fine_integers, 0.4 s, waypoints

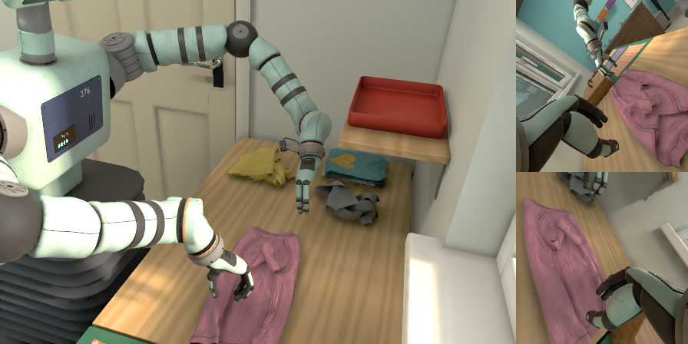R 499 -136 89, -11 -9 -99, 88 45 -14, 28, tips 12 19 104, 18 60 105, 4 60 105. L 585 153 120, 13 -24 -96, -9 96 -25, 32, tips 12 -17 105, 17 -61 105, 3 -61 105. Base. Camera 719 -689 723, -24 82 -52, 95 30 2
49856,-13639,8873,-16162,-26308,2123,2835,1239,1900,10402,1779,5998,10521,361,5993,10483,58474,15267,12028,-1524,29989,-3730,3156,1225,-1720,10465,1744,-6130,10542,333,-6141,10531,0,0,0

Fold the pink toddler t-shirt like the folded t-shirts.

46315,-5289,12455,-10118,-30507,2090,3054,1232,1754,10400,1782,6190,10524,359,6185,10487,58007,16501,11389,-1503,29950,-3850,3186,1240,-1692,10467,1741,-6138,10540,337,-6150,10527,-3,-14,-3
